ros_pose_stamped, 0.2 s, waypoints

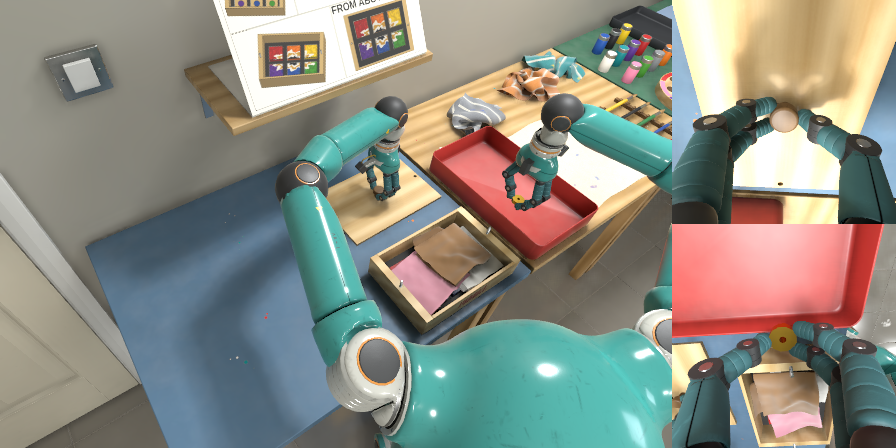R 507 -171 118, -1 0 -100, -87 -49 1, 17, tips 0 -20 146, 12 16 146, -12 12 147. L 629 123 32, -1 0 -100, 86 51 -1, 19, tips 0 20 145, 12 -15 146, -12 -16 146. Base. Camera -139 320 862, 62 -8 -78, -8 -100 3
right_pose: {position: {x: 0.5074, y: -0.1711, z: 0.1185}, orientation: {x: 0.864, y: -0.503, z: -0.004, w: 0.004}}
right_gripper: {position: 0.0170}
right_thumb: {thumb_x: 0.0000, thumb_y: -0.0200, thumb_z: 0.1455}
right_index: {index_x: 0.0115, index_y: 0.0164, index_z: 0.1463}
right_middle: {middle_x: -0.0115, middle_y: 0.0118, middle_z: 0.1469}
left_pose: {position: {x: 0.6288, y: 0.1233, z: 0.0321}, orientation: {x: -0.493, y: -0.870, z: 0.002, w: 0.006}}
left_gripper: {position: 0.0186}
left_thumb: {thumb_x: 0.0000, thumb_y: 0.0203, thumb_z: 0.1449}
left_index: {index_x: 0.0115, index_y: -0.0150, index_z: 0.1462}
left_middle: {middle_x: -0.0115, middle_y: -0.0157, middle_z: 0.1463}
base: {forward: 0.0000, left: 0.0000, turn_left: 0.000}

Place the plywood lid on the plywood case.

right_pose: {position: {x: 0.5073, y: -0.1711, z: 0.1187}, orientation: {x: 0.864, y: -0.503, z: -0.004, w: 0.004}}
right_gripper: {position: 0.0024}
right_thumb: {thumb_x: 0.0000, thumb_y: -0.0124, thumb_z: 0.1433}
right_index: {index_x: 0.0115, index_y: 0.0108, index_z: 0.1443}
right_middle: {middle_x: -0.0115, middle_y: 0.0061, middle_z: 0.1449}
left_pose: {position: {x: 0.6268, y: 0.1238, z: 0.0479}, orientation: {x: -0.495, y: -0.869, z: 0.002, w: 0.003}}
left_gripper: {position: 0.0036}
left_thumb: {thumb_x: 0.0000, thumb_y: 0.0085, thumb_z: 0.1406}
left_index: {index_x: 0.0115, index_y: -0.0067, index_z: 0.1431}
left_middle: {middle_x: -0.0115, middle_y: -0.0057, middle_z: 0.1427}
base: {forward: 0.0000, left: 0.0003, turn_left: 0.000}
